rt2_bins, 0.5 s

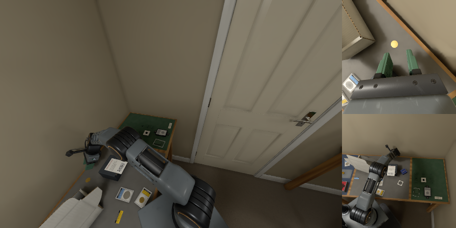R 549 387 922, -11 55 -83, 98 18 -1, 36. Base. Camera 13 124 1599, 66 -39 -65, -51 -86 0

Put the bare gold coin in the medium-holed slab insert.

0 114 160 96 128 123 184 158 128 128 128
